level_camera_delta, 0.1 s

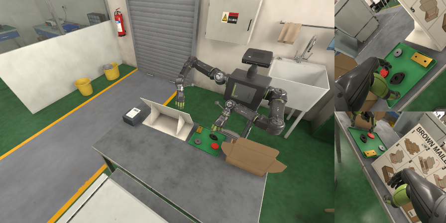R 100 915 1029, 1 100 -1, -4 -1 -100, 29, tips 15 25 124, 20 69 125, 4 69 125, -12 69 122, -28 71 109. L 348 943 781, -2 100 -1, 72 2 69, 75, tips 15 -2 125, 23 -92 126, 6 -92 125, -10 -40 66, -22 -39 60. Base. Camera 1825, -2 69 73, 100 3 0

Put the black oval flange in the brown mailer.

R500500500500500500499t500499500r500500500 L491527486500497500493t500497500i500504500m500505500r500500500l500500500 B500500500
